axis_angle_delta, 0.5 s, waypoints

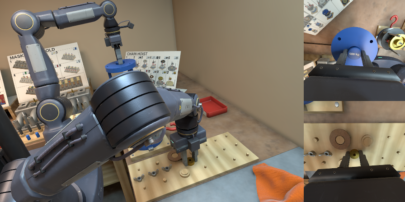R 494 -106 26, 0 0 -100, 100 9 0, 28. L 372 346 313, 0 0 -100, 0 -100 0, 43. Base. Camera 300 -563 525, 18 87 -45, 95 -28 -16

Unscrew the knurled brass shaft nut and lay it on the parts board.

right position: -0.1 0.0 -0.1; rotation: 0.22 0.97 -0.10 0.1; gripper: 4.2
left position: 0.0 0.0 0.2; gripper: 3.4
base: 0.0 0.0 0.0
